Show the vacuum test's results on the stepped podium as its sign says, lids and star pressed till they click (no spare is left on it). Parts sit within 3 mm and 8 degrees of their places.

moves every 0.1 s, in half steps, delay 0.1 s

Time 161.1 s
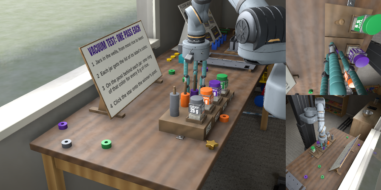C525 R546637550500600500594500533043e555517513

hold
R500490500
R500472500
R500442500
R500412504
R500402513
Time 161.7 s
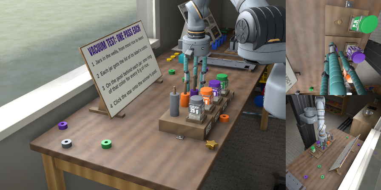C525 R546631550500600500594500533043e556513510

R499410525
R499444545
R498486570
R498520589
R497536601
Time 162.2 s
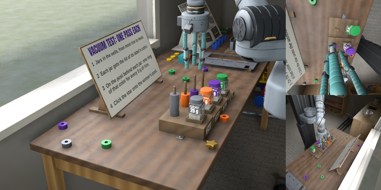C525 R545613559500600500594500533043e557506511

R499540605e499570587
R498540607
R498542607
R498546607
R498554603
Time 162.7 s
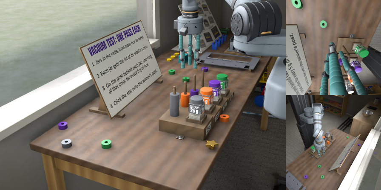C525 R545623587501600499594499533043e557524535

R497562597
R499564576
R500556547
R499536521
R496514506
